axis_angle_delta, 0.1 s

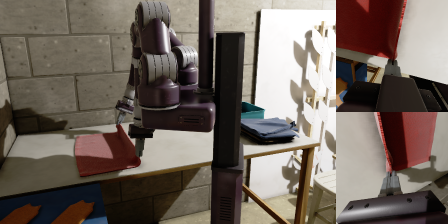R 480 -404 863, 36 23 -90, 74 52 43, 3. L 225 -35 861, 10 7 -99, -82 -56 -13, 3. Base. Camera -170 1000 1342, 24 -93 -27, -97 -24 -2

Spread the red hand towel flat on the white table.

right position: -0.1 -0.1 0.1; rotation: -0.22 0.98 0.01 0.1; gripper: 0.0
left position: -0.2 -0.1 0.1; rotation: 0.50 -0.85 -0.14 0.2; gripper: 0.0
base: -2.4 -1.6 0.0
